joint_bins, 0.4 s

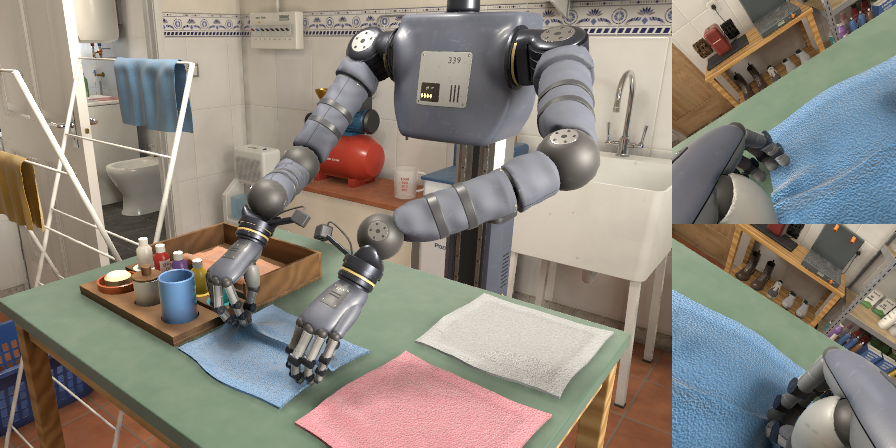R joints 39 11 -43 71 14 -59 43, 660 -68 36, 4 14 -99, 100 -1 4, 0, tips 16 34 123, 21 47 125, 4 50 123, -12 47 121, -28 49 109. L joints 63 26 -92 70 35 -42 71, 661 104 21, 3 -14 -99, -100 1 -4, 62, tips 15 -9 125, 21 -85 126, 4 -89 125, -13 -82 122, -27 -84 109. Torso joints 810. Base. Camera 1237 634 507, -73 -61 -32, -64 77 -1

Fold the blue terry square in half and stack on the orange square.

128 128 128 128 128 128 128 0 128 128 128 128 128 128 128 128 128 128 128 128 128 128 128 128 128 128 128 128 128 128 102 128 118 128 128 140 128 128 140 128 128 138 128 128 138 128 128 128 128 128
